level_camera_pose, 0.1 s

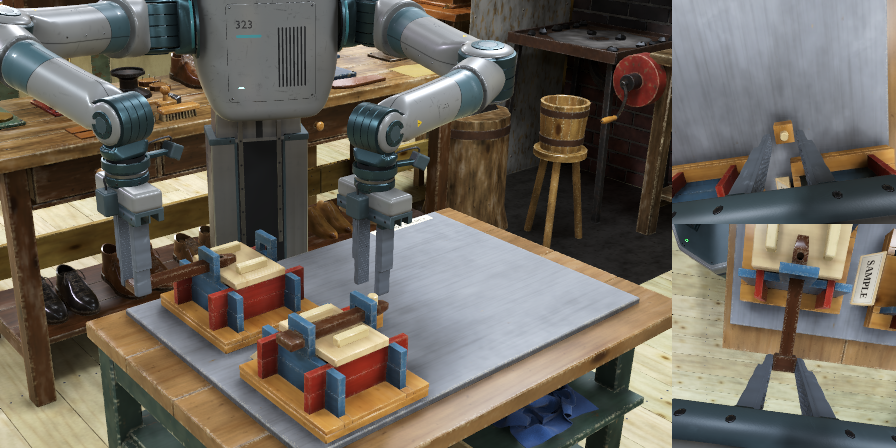R -302 614 1237, 0 100 0, 62 0 -79, 35. L 63 647 1312, 0 100 0, 62 0 -78, 40. Base. Camera 740, 0 38 92, 100 -1 0
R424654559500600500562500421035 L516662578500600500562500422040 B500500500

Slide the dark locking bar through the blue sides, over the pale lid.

R433653566500600500562500421025
